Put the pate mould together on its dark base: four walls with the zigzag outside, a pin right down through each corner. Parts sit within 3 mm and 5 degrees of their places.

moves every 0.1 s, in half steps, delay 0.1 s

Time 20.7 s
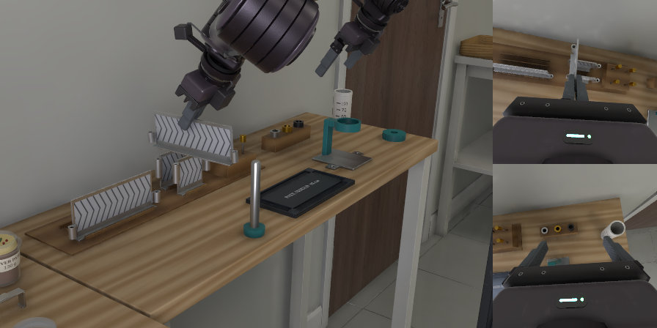C520 R554581634456582537564500577110e661501613 L477589547459582540559490580003e509525437

L538498517501536498500
L538498517501536498500e496500503
L540498518502536496500
L541498516502536496500
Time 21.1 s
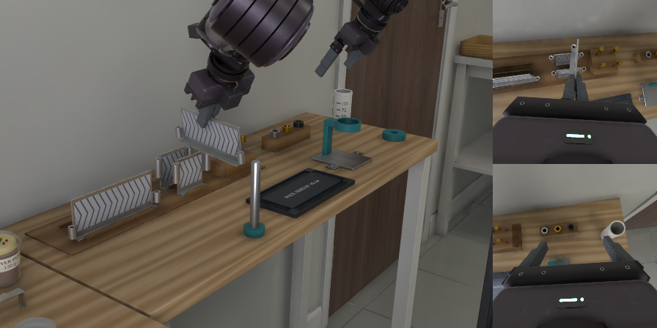C520 R554581634456582537564500577110e661501613 L486589551473582551579489560003e507524437

L539498515501536498500
L539498515501536498500
L539498515501536498500
L540500513501536498500
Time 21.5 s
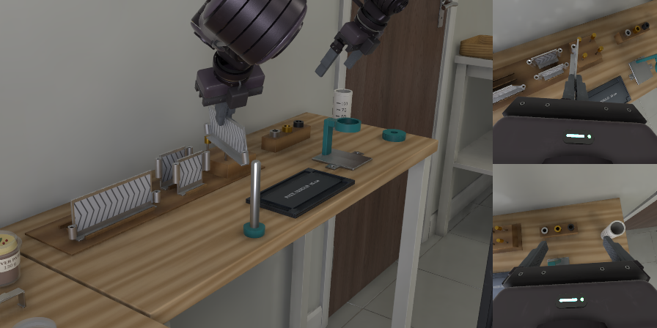C520 R554581634456582537564500577110e661501613 L495589556490582557592487536003e505524439

L540500513501536498500
L540498513502536496500
L540498513500536496500
L538498513499536497500
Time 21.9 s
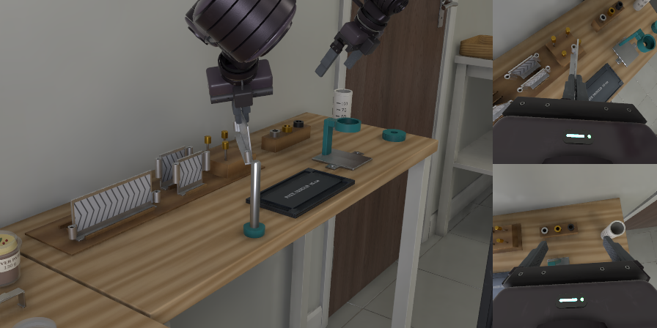C520 R554581634456582537564500577110e661501613 L503590559507581558598485509003e503524443

L538498513501536498500
L539498511501536498500
L541498512499536497500
L539498511499536497500
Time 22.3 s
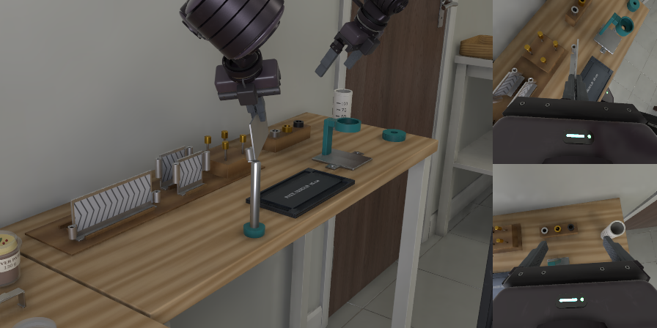C520 R554581634456582537564500577110e661501613 L512590562525581553597483481003e500525451

L539498511499536497500
L538504510498536499500
L536526509498534499500
L532548507499530497500
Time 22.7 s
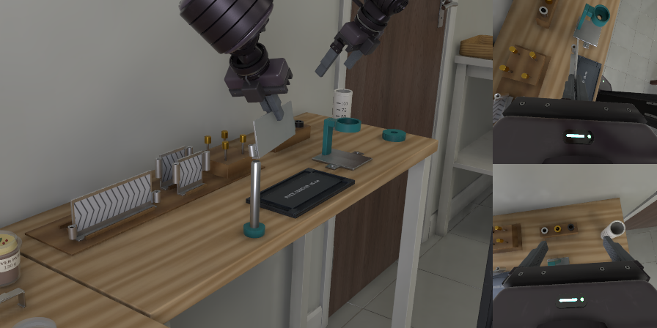C520 R554581634456582537564500577110e661501613 L520590565539581543587481455003e497525462

L522560505501520498500
L509560500500510500500
L504544497e514514516
L500526496
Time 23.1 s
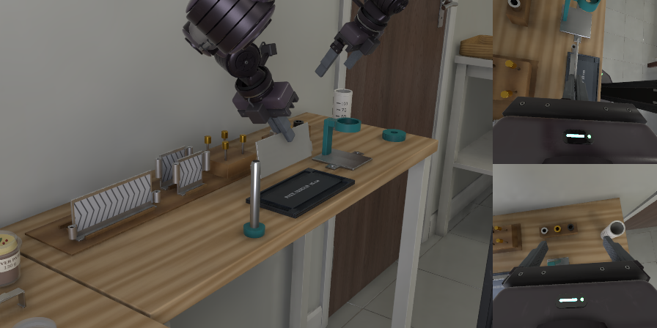C520 R554581635456582537564500577110e661501613 L525603567547581535579480441003e499527471

L500514496
L501506498
L501502498
hold
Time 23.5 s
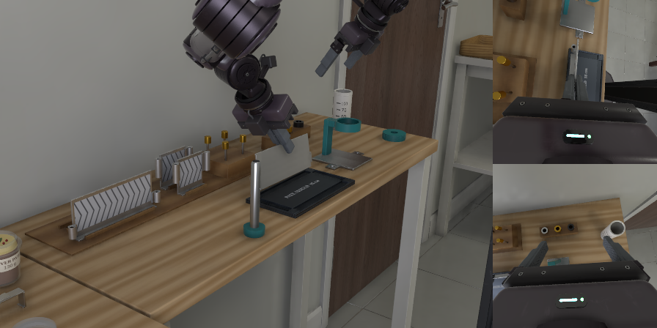C520 R554581634456582537564500577110e661501614 L525607567547581535579480441003e500529472

hold
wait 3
L500496496
hold
hold
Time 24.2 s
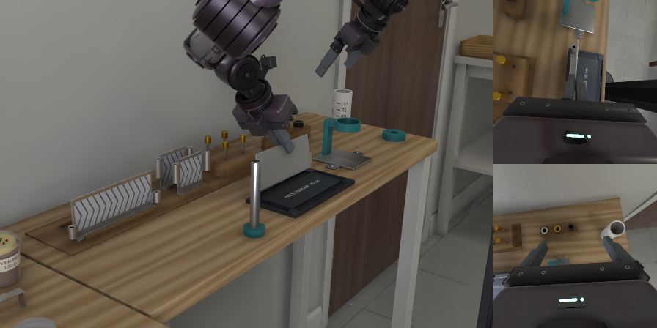C520 R554581634456582537564500577110e661501613 L525607567547581535579480441003e500529471

hold
L502504496502500501500
L502510496
L502512496
L501510498
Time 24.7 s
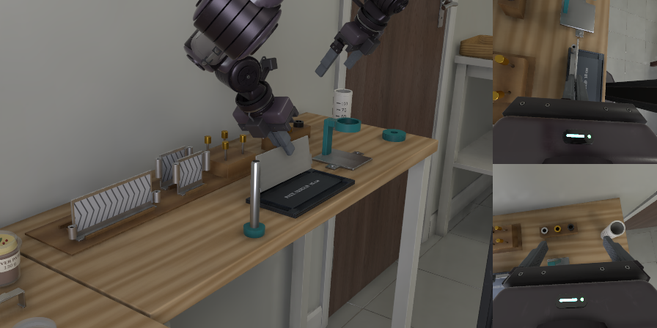C520 R554581634456582537564500577110e661501613 L526608566546581536579481441003e501529471

hold
L502500501
L504498502
L504498502
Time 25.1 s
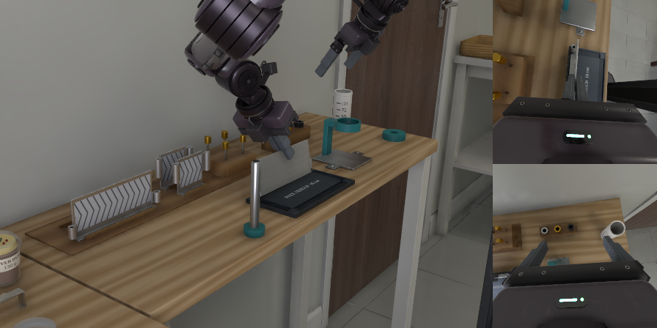C520 R554581634456582537564500577110e661501614 L526610567547581536579481441003e501530472

L501498498503500499500
L501500498505500498500
L498500499
L496498498
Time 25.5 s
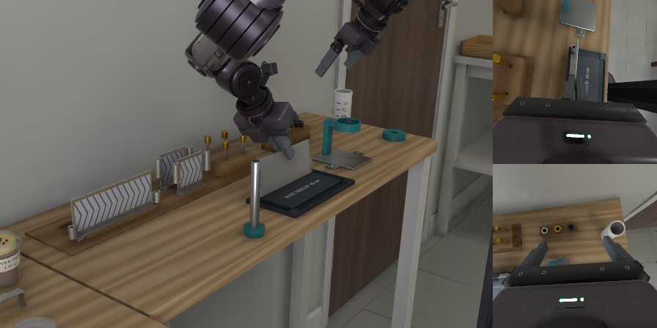C520 R554581634456582537564500577110e661501614 L526610567547580537579481441003e501530471

L496498500
hold
L500502496507500508500
L506504492513500518500
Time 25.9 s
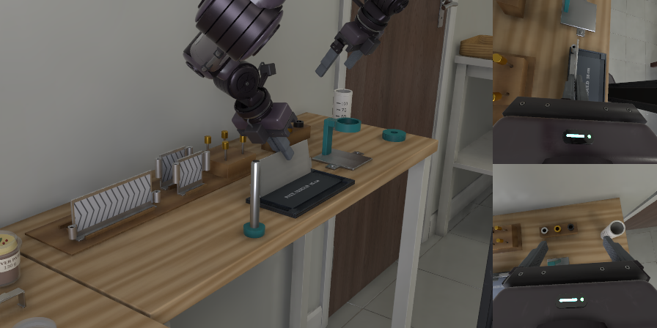C520 R554581634456582537564500577110e661501613 L525610567547580537578481441003e501530472

L507504490516500521500
L507504490515500519500
L505504494508500511500
L502502496
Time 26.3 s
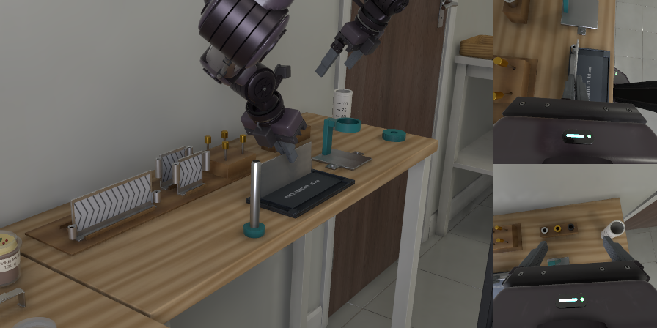C520 R554581634456582537564500577110e661501613 L527611566536581546580499440003e503530463

hold
hold
L501498498
hold
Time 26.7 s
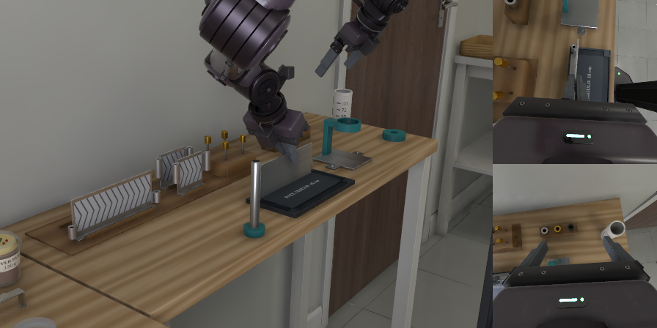C520 R554581634456582537564500577110e661501613 L527611566535581546580500440003e503530462

hold
hold
L501500498500500500521
hold
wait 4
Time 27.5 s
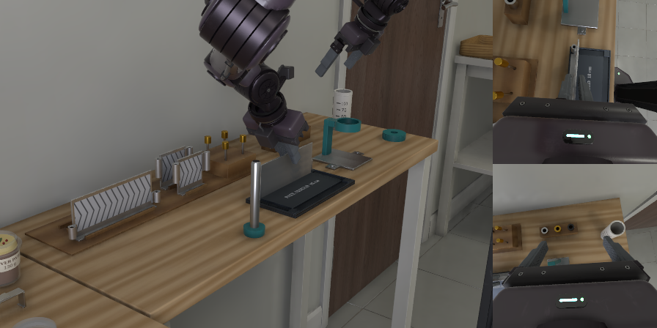C520 R554581634456582537564500577110e661501613 L527611566535581546580500440021e503530462

hold
L500498496
hold
hold
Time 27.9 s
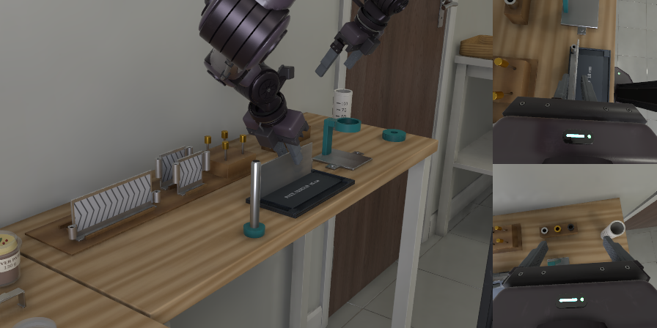C520 R554581634456582537564500577110e661501613 L527611566535582546580500440024e503530462

hold
L499476497
L496452494
L480434486
L464430473
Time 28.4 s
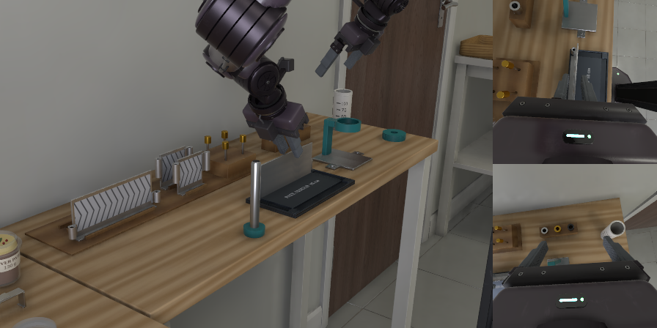C520 R554581634456582537564500577110e661501613 L527606565535581546580500440024e501529461

L443450462
L425474453
L417492447500500500500
L415502446
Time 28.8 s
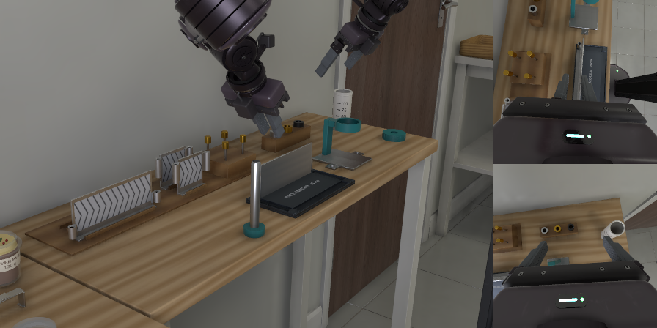C520 R554581634456582537564500577110e661501613 L515595558535582546580500440024e496522453

L415504446
L415506446
L416506449
L416504449499500502500
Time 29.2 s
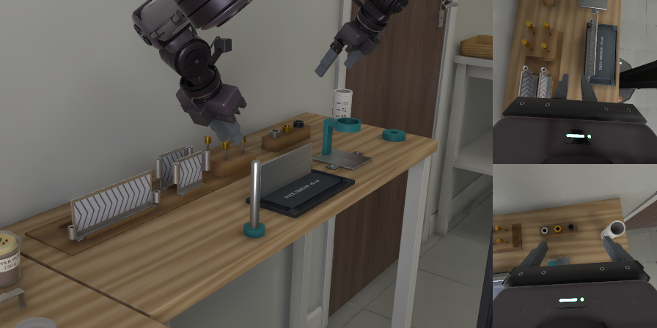C520 R554581634456582537564500577110e661501613 L496596546535582546580500440024e493515447

L417504447
L417504447
L416504449
L418506450e474470521
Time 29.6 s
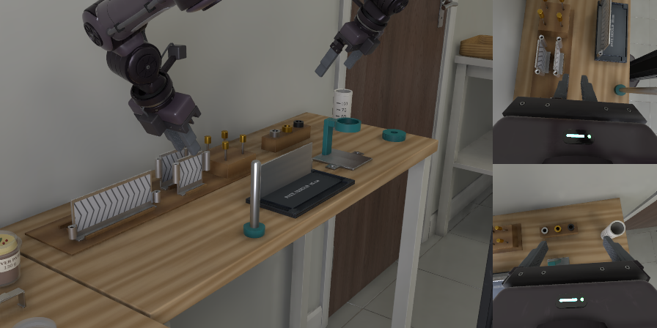C520 R554581634456582537564500577110e661501614 L477597535534582546580500440024e490511446

L420508449e461450528
L420506451e461446534
L432508457e470460538
L452512467e480476539
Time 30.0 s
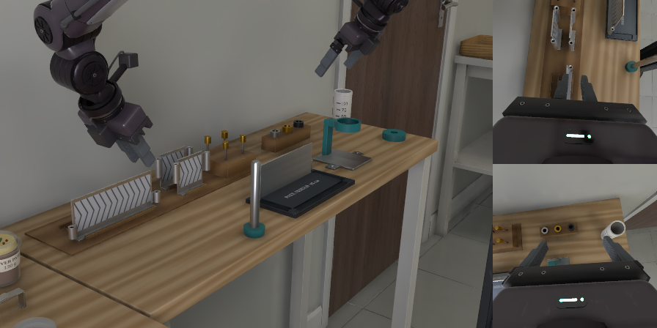C520 R554581634456582537564500577110e661501614 L458599524535582546580500440024e483501450

L471514478e487488534
L487512489e495500524
L496508494e499504515
L501506498e501502512
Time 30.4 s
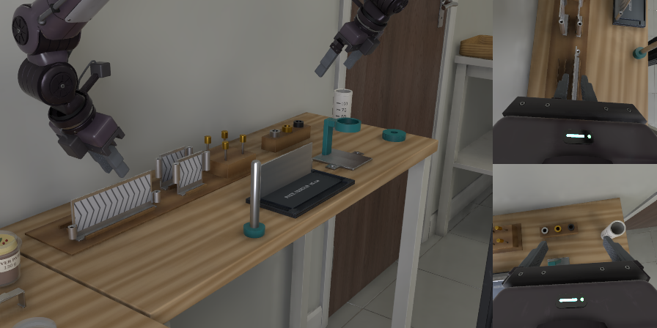C520 R554581634456582537564500577110e661501613 L450602519534582546580500440024e480498456

hold
hold
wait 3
L504498500
hold
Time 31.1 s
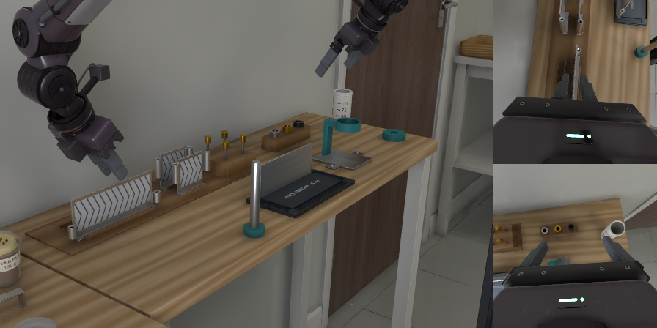C520 R554581634456582537564500577110e661501613 L450603519534582546580500440024e480498457

L504498500
hold
hold
hold
L504510504497500501500
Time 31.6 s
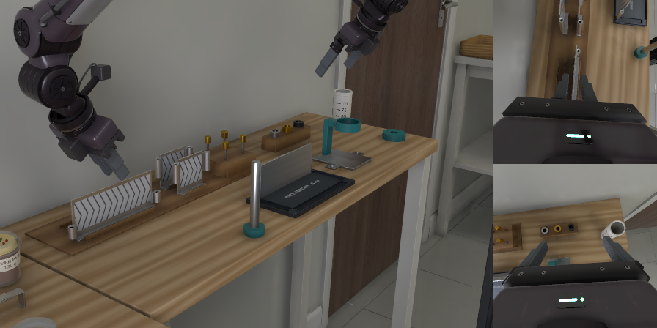C520 R554581634456582537564500577110e661501613 L450603519534582546580500440024e480498457

L509522509e497506523
L508526506e499506524
L504522502
L503522499
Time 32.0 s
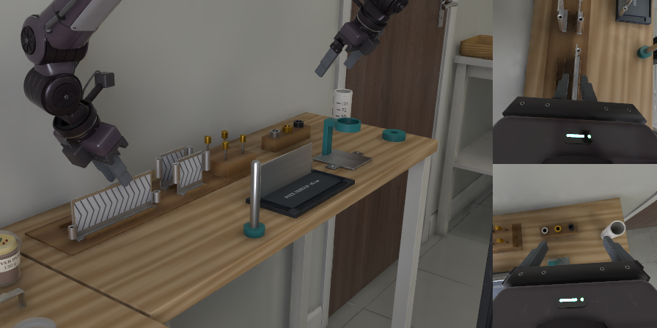C520 R554581634456582537564500577110e661501614 L451607521534583545580500440024e480499460

L503520499
L501512498
hold
hold
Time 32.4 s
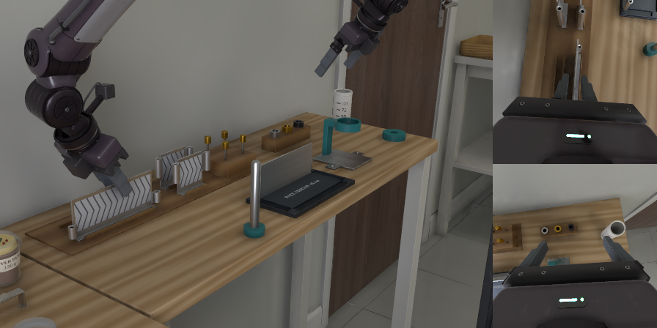C520 R554581634456582537564500577110e661501613 L451611521534583545580500440024e480502463

L504498497500500500476
hold
hold
hold
hold
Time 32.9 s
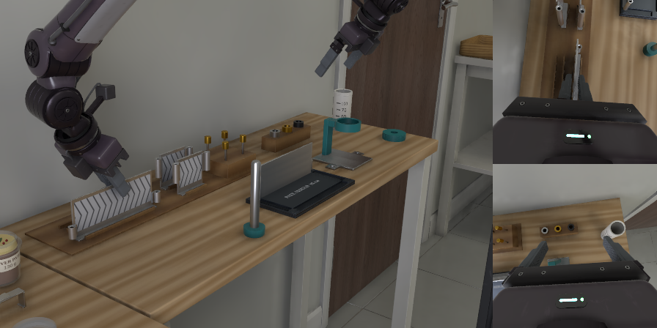C520 R554581634456582537564500577110e661501614 L451611521534583545580500440005e480502463

hold
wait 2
L500474500e491476491
L502446501e487454473
L509424500e487440460
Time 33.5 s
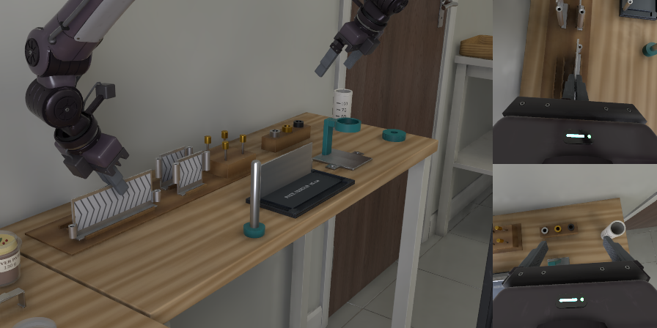C520 R554581634456582537564500577110e661501614 L451610521534583545580500440003e480499462

L521414502502500501500e491440451
L546424512501500503500
L572442522503500504500
L588466531504500504500
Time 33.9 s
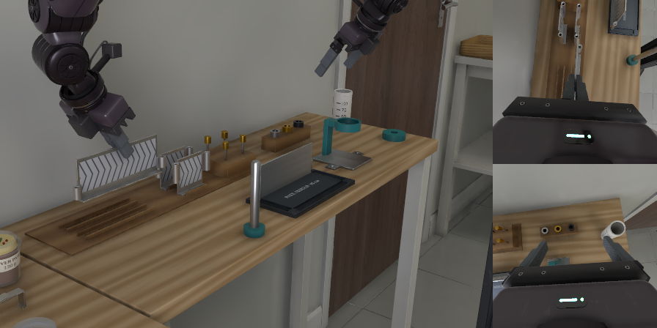C520 R554581634456582537564500577110e661501613 L456593522533583545580501440003e479487449

L595486534504500504500
L598498531503502504500
L598500531503502504500
L597500531504500504500
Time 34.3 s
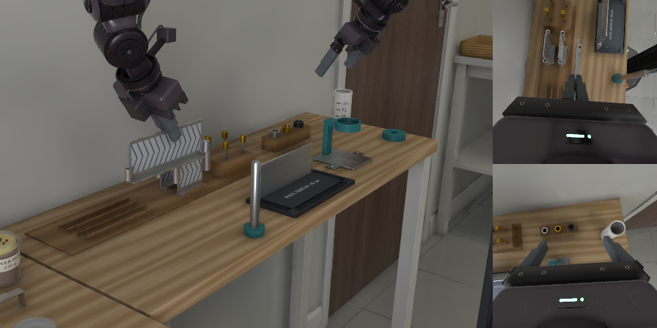C520 R554581634456582537564500577110e661501613 L476589529530583547580505440003e481486441

L597498531504500504500
L598498531503500504500
L598498531503500504500
L597500531504500504500e495518524
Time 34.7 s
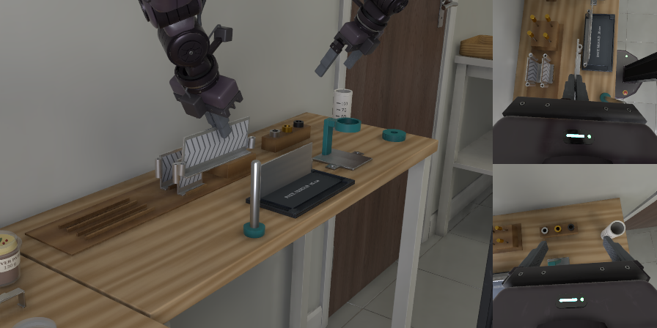C520 R554581634456582537564500577110e661501613 L497589537527583549580509440003e482489440

L597500531504500504500
L594498531504500506500
L597498531502500505500
L597502531504500504500
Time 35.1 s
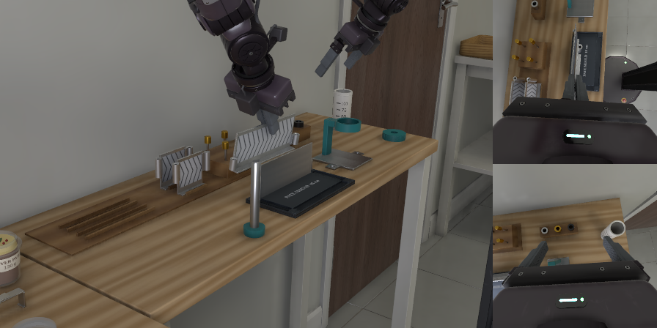C520 R554581634456582537564500577110e661501613 L518590544523583551579514441003e481494446

L596508528504500504500
L586530525503500504500
L570550522503502504500
L541560512
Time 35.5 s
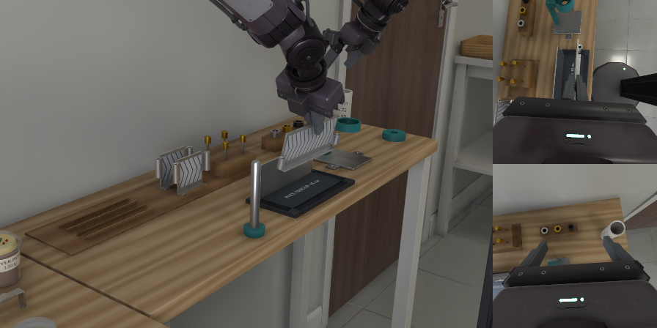C520 R554581634456582537564500577110e661501613 L539593551521582553579518441003e483505457

L519558503
L506542496
L500524496
L499512497
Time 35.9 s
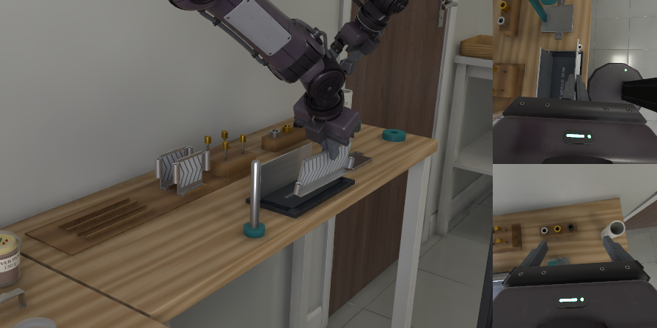C520 R554581634456582537564500577110e661501613 L545605553520582553578519441003e487513463

L500506496
L502502496
hold
hold
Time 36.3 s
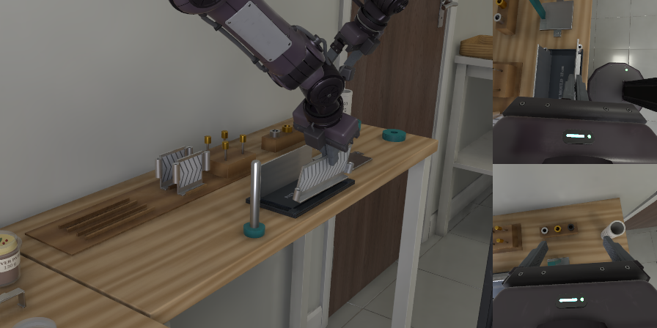C520 R554581634456582537564500577110e661501613 L545607553520582553578519441003e487514463

L499498497
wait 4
L497498496
hold
hold
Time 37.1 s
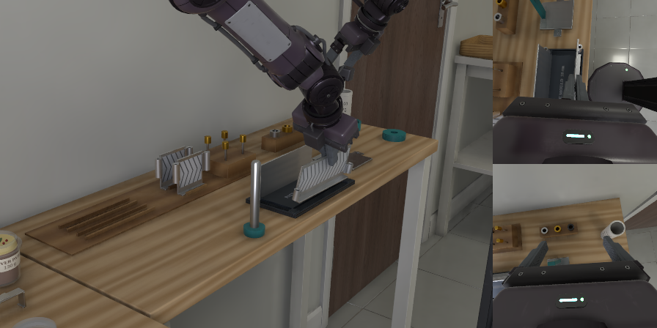C520 R554581634456582537564500577110e661501613 L544607553520582553578519441003e487514463

hold
L502504496
L500510496499498502500
L499512497
L501510498
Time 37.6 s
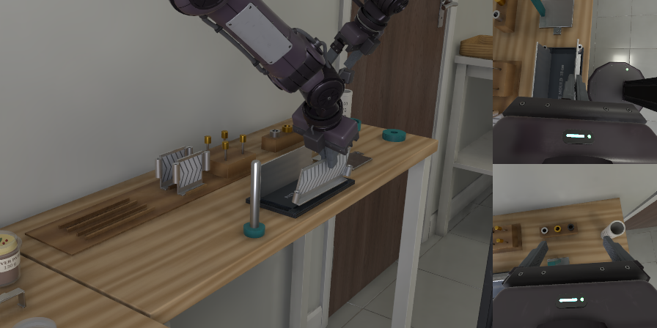C520 R554581634456582537564500577110e661501613 L544609552519583553578520441003e487514463

L503506499
hold
L502500501
hold
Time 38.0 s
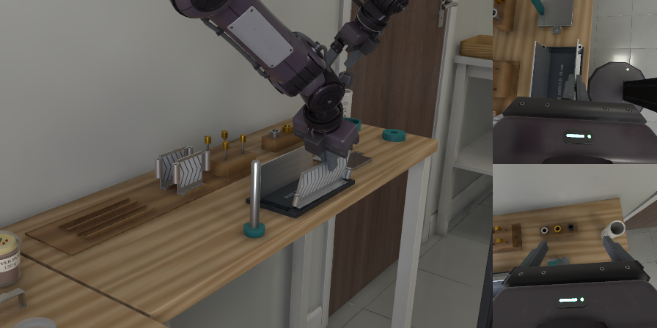C520 R554581634456582537564500577110e661501613 L545610553519582553578520441003e488515464

L501500498503500499500
L501502498504500497500
L502502496
L503500495
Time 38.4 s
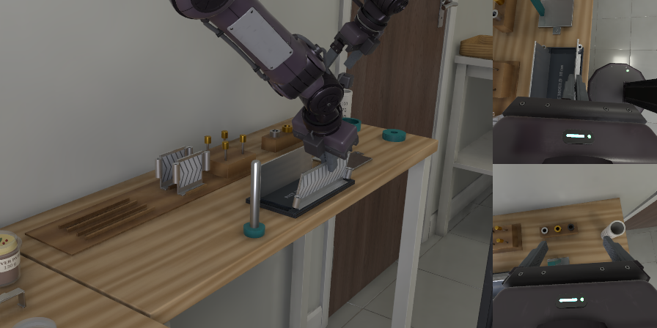C520 R554581634456582537564500577110e661501613 L545610553520581554579520441003e488515464

L504500493
hold
L499502497493500492500
L495502502487500482500
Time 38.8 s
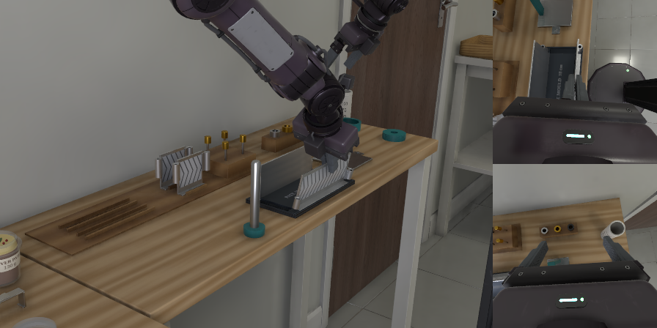C520 R554581634456582537564500577110e661501613 L545611552521582554579519441003e488515463

L492504503486500479500
L492504503487500482500
L496504500492500489500
hold
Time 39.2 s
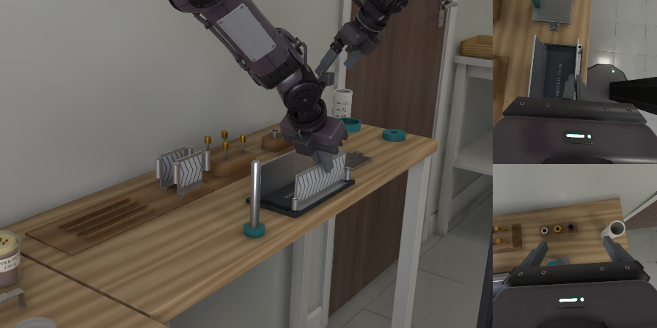C520 R554581634456582537564500577110e661501613 L543611554533583545580501440003e487514467

hold
L499498497
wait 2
R501498498
L501498498500500500521
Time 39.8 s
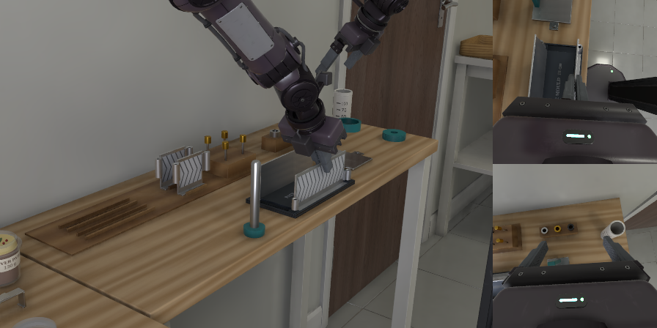C520 R554581634456582537564500577110e661501613 L543611554533583545580500440003e487514467

hold
hold
hold
hold
hold
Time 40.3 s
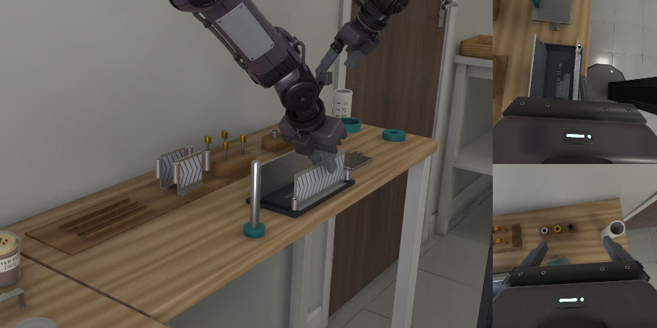C520 R554581634456582537564500577110e661501613 L543611554533583545580500440024e487514467

L499500497
hold
hold
L499476497
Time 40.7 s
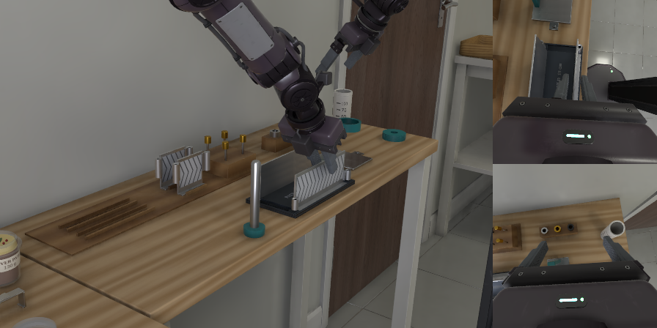C520 R554581635456582537564500577110e661501613 L543611554533583545580500440024e487513467

L495450497
L475432501
L451430504
L424452509
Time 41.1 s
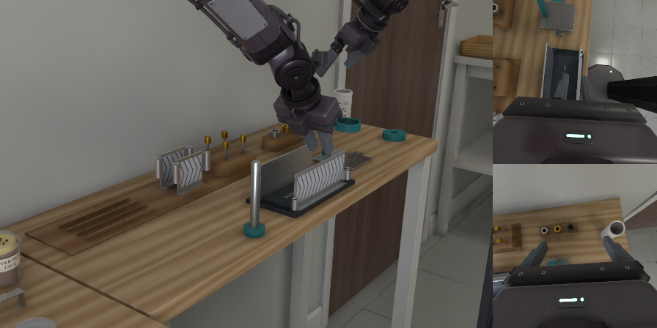C520 R554581634456582537564500577110e661501613 L539600554533583545580501440024e484509464

L405480511
L398496511501500498500
L397502513
L397504513
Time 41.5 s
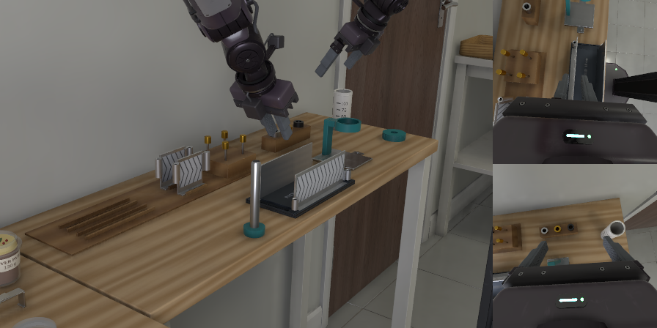C520 R554581635456582537564500577110e661501613 L518596557534583545580500440024e480501462

L397504513502500501500
L398506511
L398506511
L398506511501500498500
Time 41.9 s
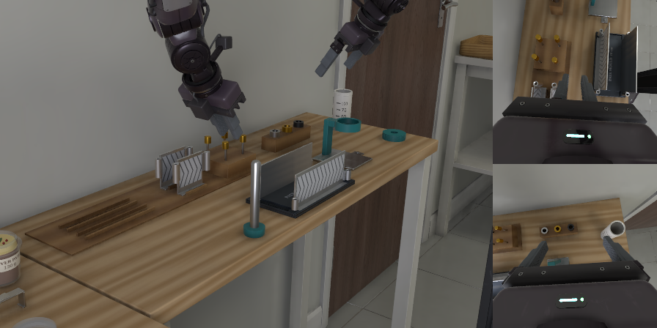C520 R554581634456582537564500577110e661501614 L495597560534582546580500440024e479499465

L402506513
L417510510
L434512507
L456512503
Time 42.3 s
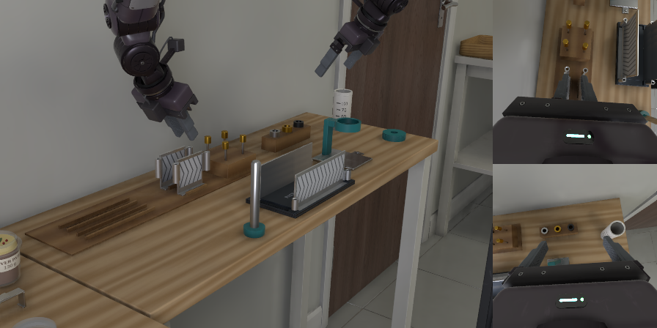C520 R554581634456582537564500577110e661501614 L474600563535582546580500440024e479498474

L478512500
L493512496
L499508497
hold
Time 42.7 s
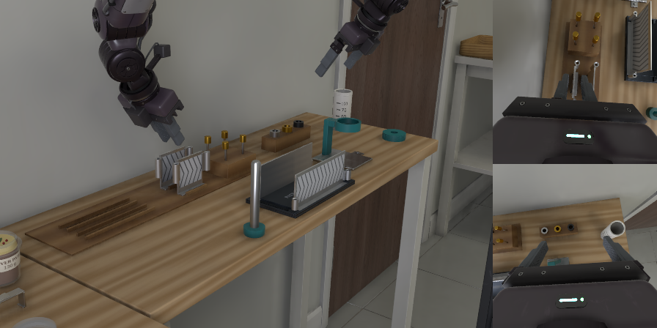C520 R554581634456582537564500577110e661501614 L469602564535582546580500440024e480499479

hold
hold
L505512503502500501500
L507524508
L506528505
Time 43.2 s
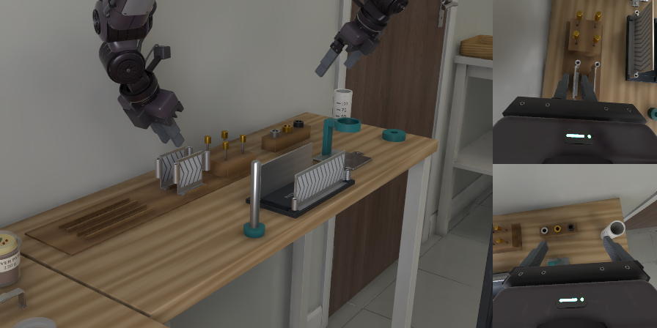C520 R554581634456582537564500577110e661501614 L470604564534582546580500440024e480500480

L502524501
L501524498
L502522496
L504512497
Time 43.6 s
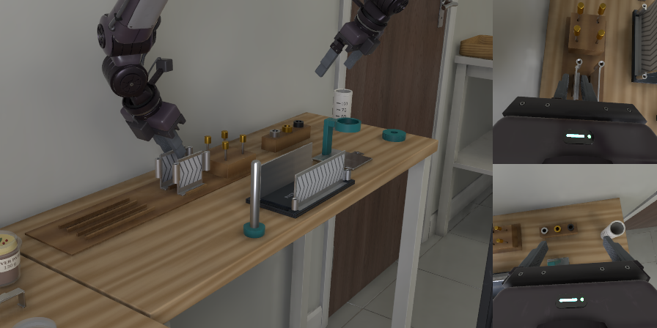C520 R554581635456582537564500577110e661501614 L470610565534582546580501440024e483504484

hold
hold
L502498496500500500476
hold
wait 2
